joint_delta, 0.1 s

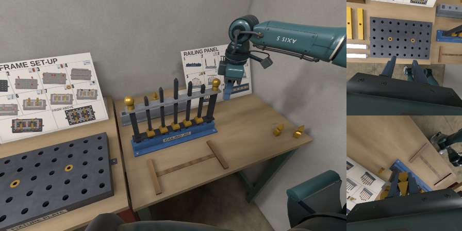R joints 107 62 -106 90 -82 89 151, 484 -374 242, 0 -1 -100, -83 56 -1, 20. L joints 138 71 -117 130 -81 82 47, 386 268 332, 34 -6 -94, -17 -99 0, 43. Torso joints 413. Base. Head -21 42. Camera 108 -30 568, 69 -26 -67, -35 -94 0

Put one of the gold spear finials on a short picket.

R518437524451526535508480
